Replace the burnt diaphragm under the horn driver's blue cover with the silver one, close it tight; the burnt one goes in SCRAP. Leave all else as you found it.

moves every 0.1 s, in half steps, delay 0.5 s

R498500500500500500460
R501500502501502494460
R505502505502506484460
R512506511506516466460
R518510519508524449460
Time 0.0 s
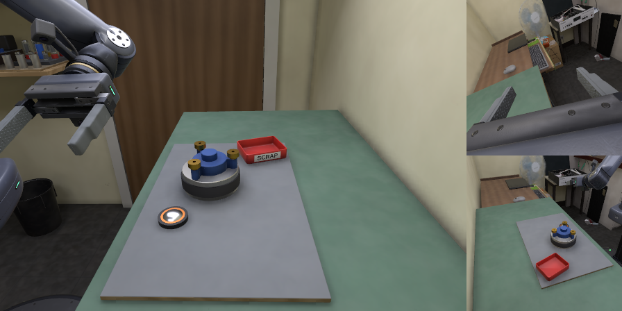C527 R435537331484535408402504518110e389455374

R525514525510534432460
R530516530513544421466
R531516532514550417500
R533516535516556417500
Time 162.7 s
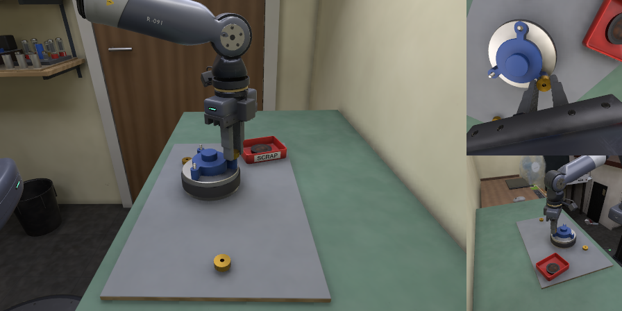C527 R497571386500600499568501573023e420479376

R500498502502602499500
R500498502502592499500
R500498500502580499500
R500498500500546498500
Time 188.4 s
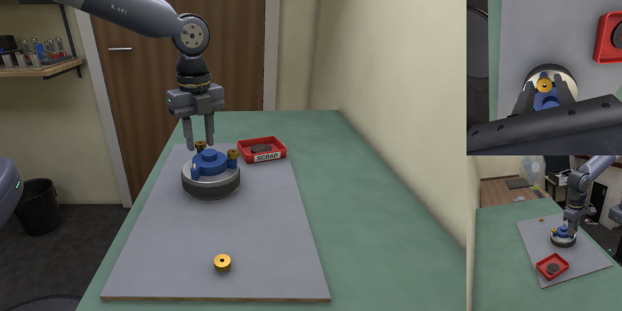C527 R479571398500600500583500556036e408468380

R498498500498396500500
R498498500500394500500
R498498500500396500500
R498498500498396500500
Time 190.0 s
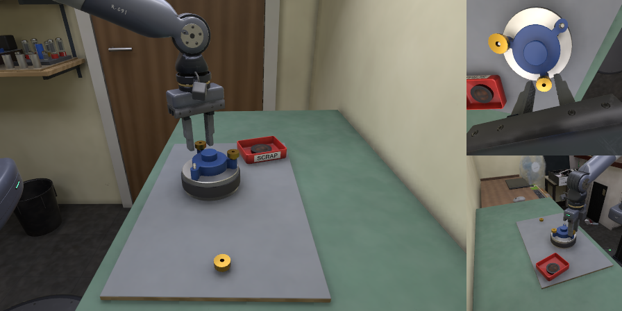C527 R478571398500600500417500445036e408468380

R498500500502598500500
R498500500502604500500
R498500500502604500500
R498500500502604500500
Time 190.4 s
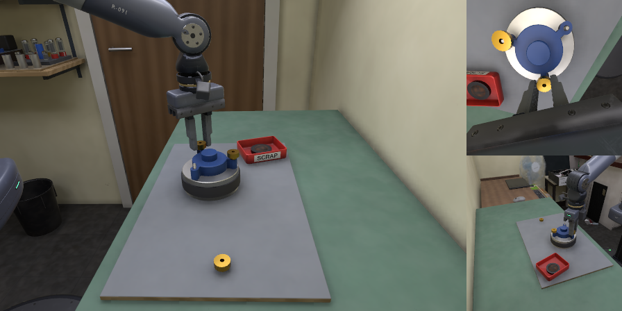C527 R479570398500600500413500450023e408468380

R498500500502606500500
R498500500502606500500
R498500500502604500500
R498500500502604500500
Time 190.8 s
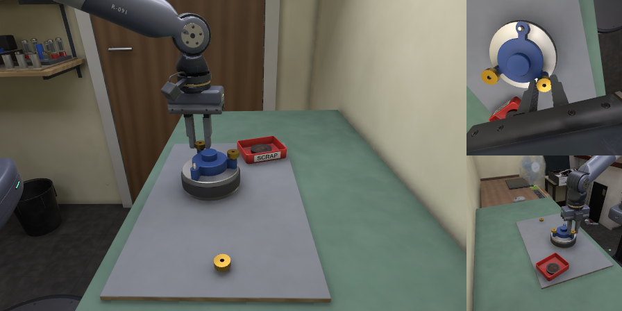C527 R479570398500600500402500522023e408468380

R498500500502604500500
R498500500502604500500
R498500500502606500500
R498500500502606499500
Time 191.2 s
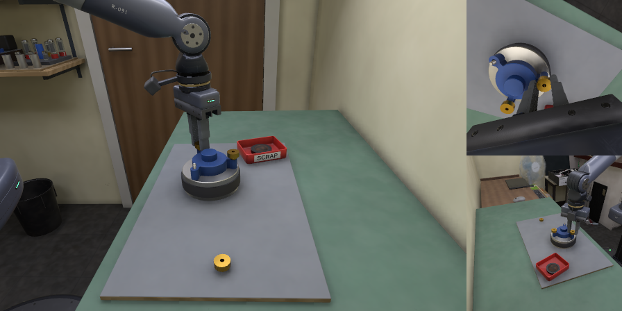C527 R479571398500600500448500585023e408468380

R498500500502604499500
R498500500504606499500
R498500500504606499500
R498500500502606499500
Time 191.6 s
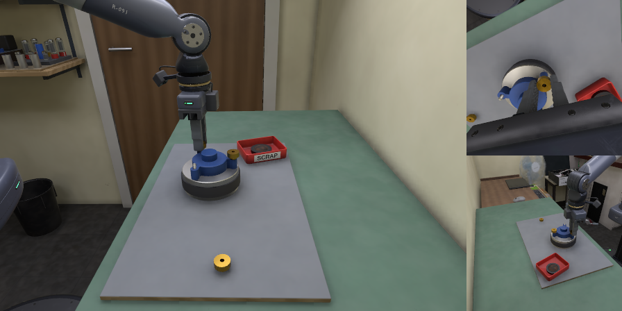C527 R479571398500600499524501597023e408469381

R498500500502604500500
R498500500502604500500
R498500500502602499500
R498500500502594499500
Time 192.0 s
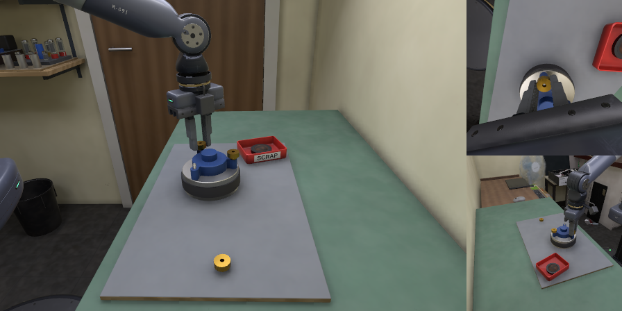C527 R479571398500600499586500550023e408469380

R498500500500580500500
R498500500500548500500
hold
hold
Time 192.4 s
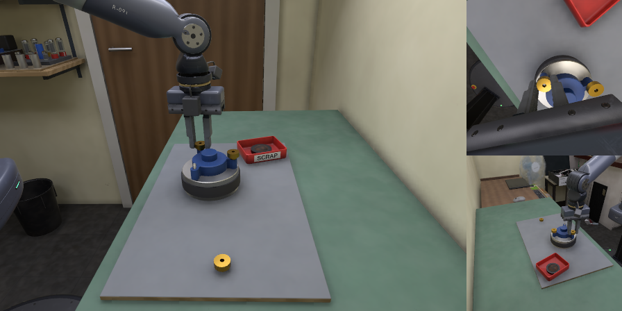C527 R479571398500600500597500474023e408469380

hold
R499500498500520500500
R499500498500536500500
R498500500500538500500
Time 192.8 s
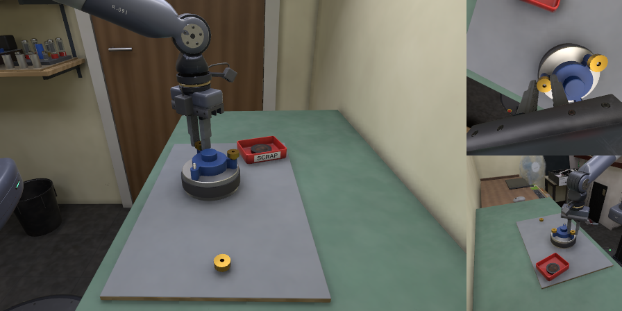C527 R479571398500600500575500434023e408469380

R498500500500532500514
R498498500500520500500
hold
hold
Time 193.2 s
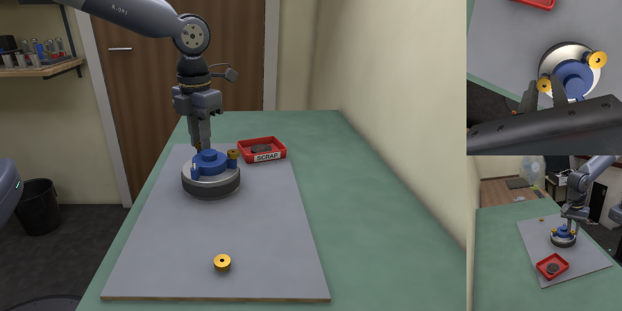C527 R479571398500600500568500427024e408469380

hold
hold
R499490498500498500500
R499480498500494500500
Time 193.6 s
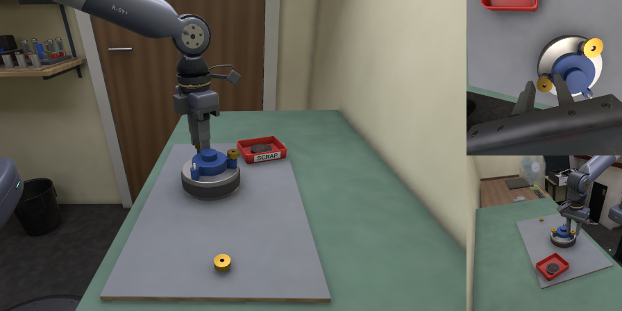C527 R479571398500600499553500415038e408469380

R500468492500482500500
R502458484500468500500
R505462464500450500500
R510476443500434500500
R513500419500424500500
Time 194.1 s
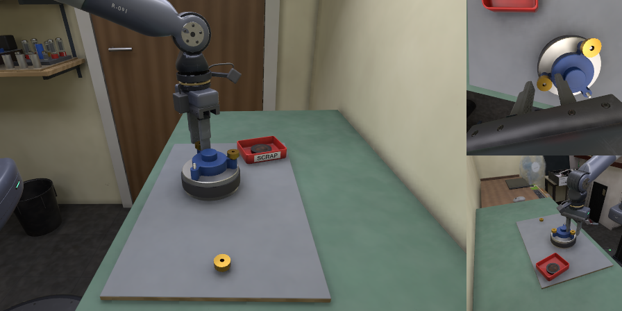C527 R479569398500600499554500416038e408468380

R517518405500418500500
R516528401498418500500
R519530397498418500500
R519530396498418500500
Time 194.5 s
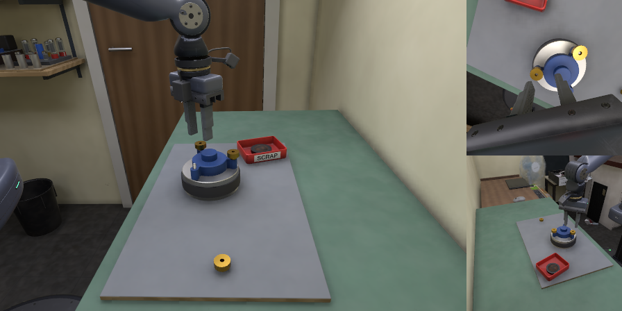C527 R480562392500600500577500436038e406466378

R519532397498420500500
R517530397498420500500
R516530399500418500500
R517530403500420500500
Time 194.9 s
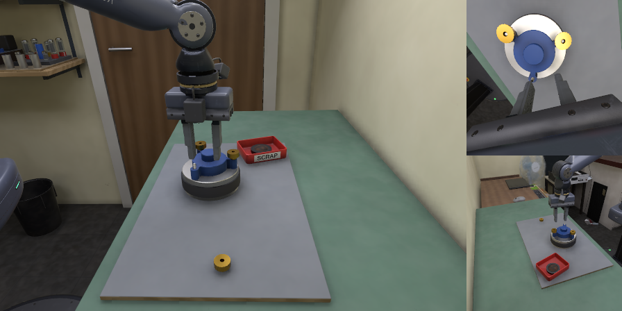C527 R483566372500600500600500491038e408467370

R515530413498426500500
R510528432498438500500
R507524452499454498500
R504514474499474498500
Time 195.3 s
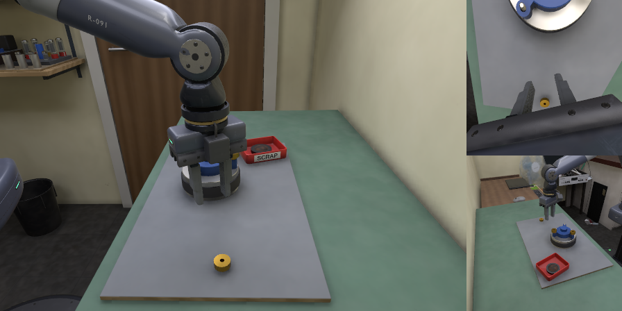C527 R488573349500600500586500551038e414473359

R500502492
hold
R498498501500500500500
hold
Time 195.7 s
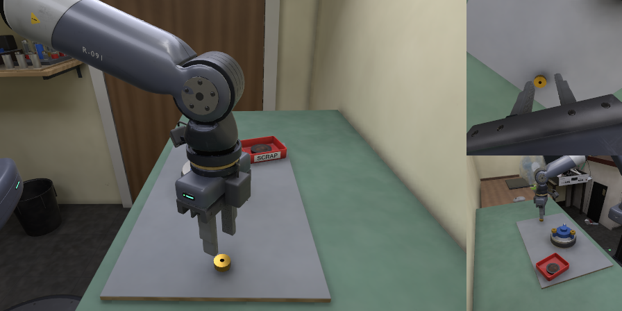C527 R491580332500600500550500587038e419480350

hold
R498504500
R496512499
R496520499
R498522500
R498520500
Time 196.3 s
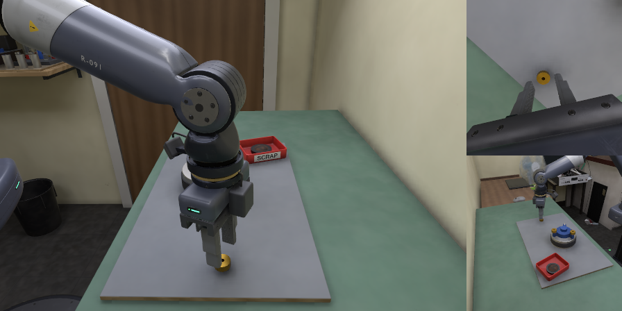C527 R492581330500600500543500590038e420482348

R498514500
R498506500
hold
R498498500
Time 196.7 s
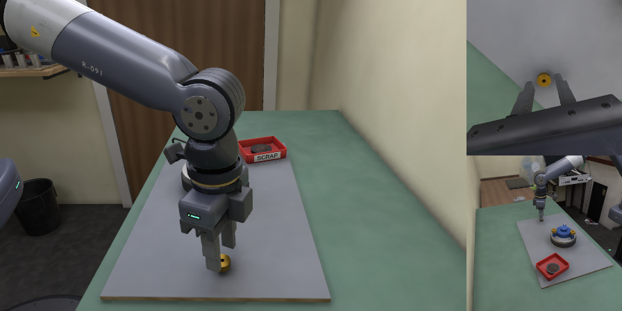C527 R491584330500600500544500590038e420483348

R498498500500500500474
hold
hold
hold
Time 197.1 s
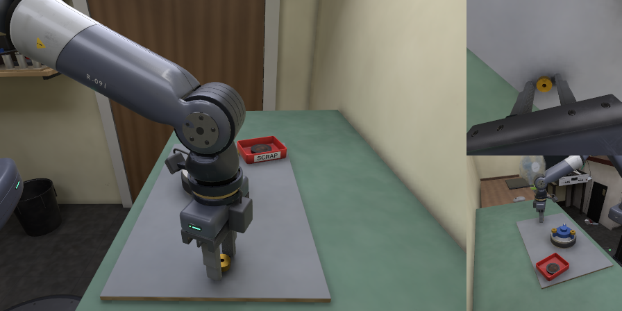C527 R491588330500600500544500590038e422484347

hold
hold
hold
hold
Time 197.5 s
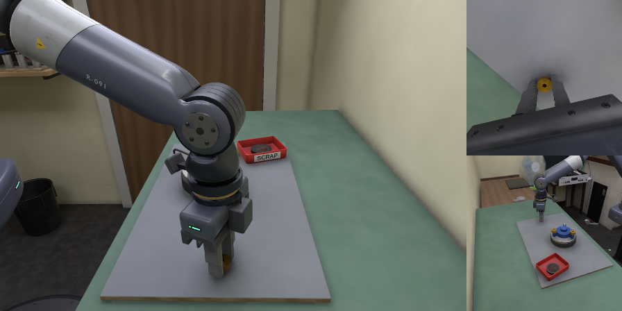C527 R491587330500600500544500590024e422484347

R498492501500498500500
R497486503500494500500
R495478513500478500500
R491472527500458500500
R486468540498434500500
R483466552498414500500
R482466559500402500500
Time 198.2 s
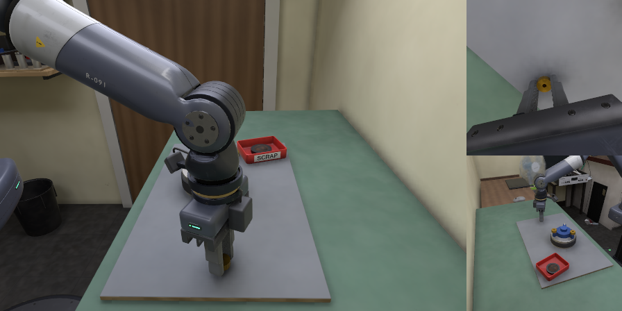C527 R491587330500600500542500591023e421484347

R479468561500396502500
R478468565500392500500
R480468565500394500500
R481468563500394500500
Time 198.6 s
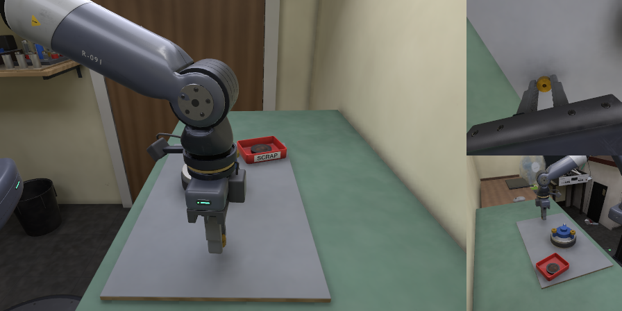C527 R489581337500600500504500600023e419479351

R479468563498392500500
R479468563498392500500
R479468563500392500500
R482474559500396500500
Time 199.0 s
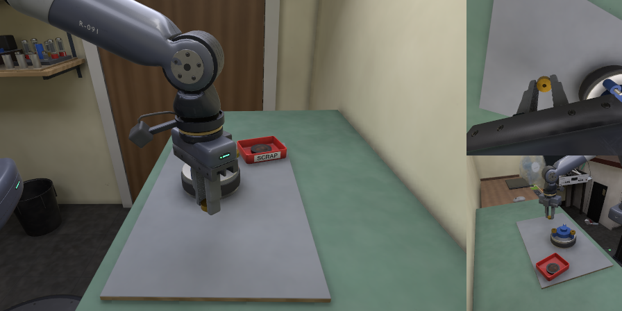C527 R485574350500600500432500573023e414472358

R483480555500400500500
R485490544500416500500
R489502528500440500500
R494512515500462500500
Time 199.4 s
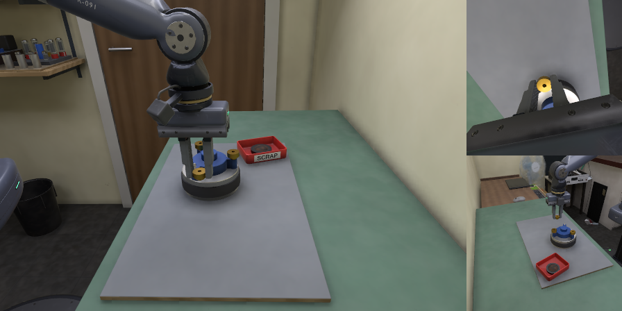C527 R481567364500600500400500501023e408467364

R497514505500482500500
R498510500500494500500
hold
hold
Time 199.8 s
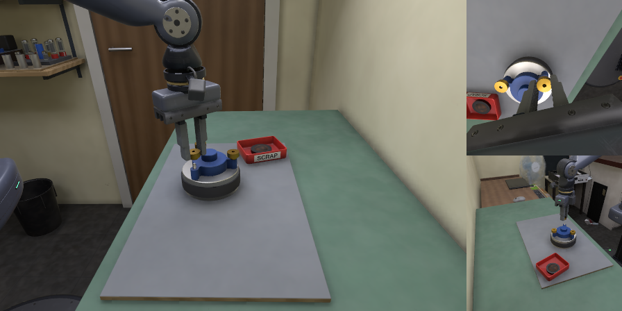C527 R478564375500600500422500437023e404464369

hold
R499500498500496500500
R500502498500486500500
R500504498500464500500
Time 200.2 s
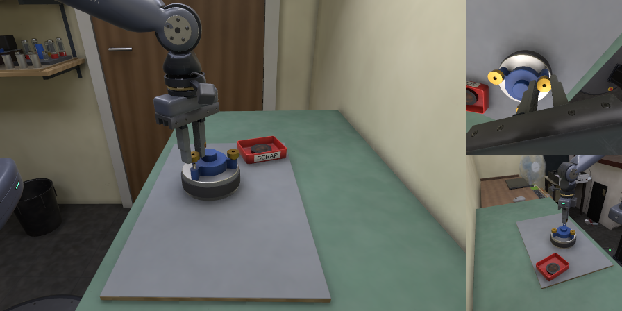C527 R477567377500600500431500428023e405465370

R500506500500442500500
R498508500499434498500
R498508500499436498500
R498508500500456500500
R498506500500480500500
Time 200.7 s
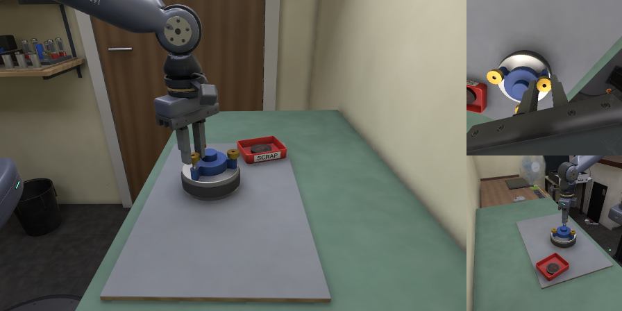C527 R477567376500600500435500424023e405465370

R499502498500494500500
hold
hold
R498500500500530500500
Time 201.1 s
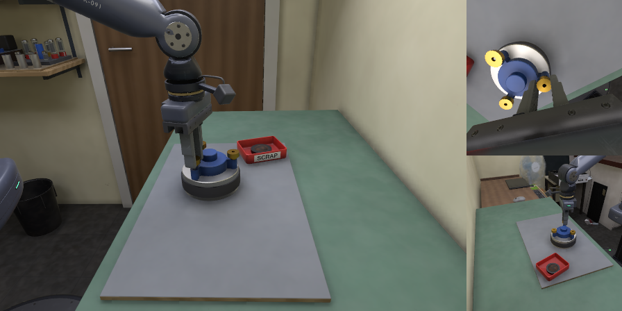C527 R477569376501600500475500403023e406465370

R498500500502562500500
R498500500502586500500
R498500500502600500500
R498500500502604500500
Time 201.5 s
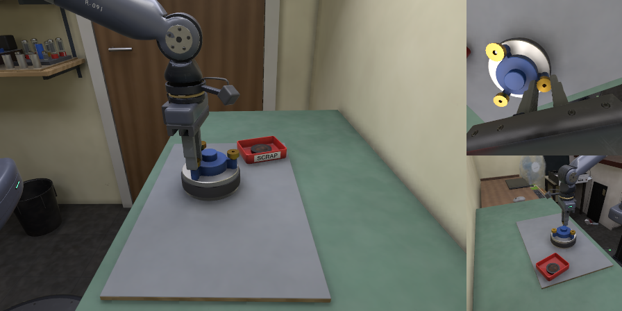C527 R477570376500600500483500401023e406466370

R500500500502606499500
R500500500502606499500
R500500500502606499500
R500500500502606499500
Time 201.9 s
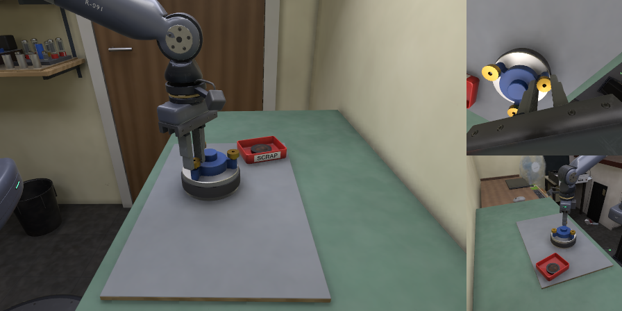C527 R477570376500600499438500422023e406466371

R500500500502606499500
R500500500502604499500
R500500500502604499500
R500500500500606498500
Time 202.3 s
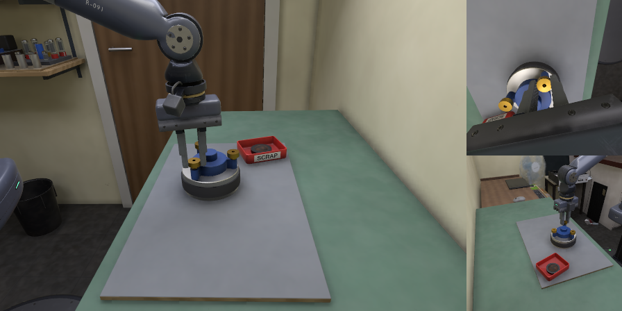C527 R477570376499600499400499501023e407466371

R500500500500604498500
R500500500502606499500
R500500500502606499500
R500500500502606500500
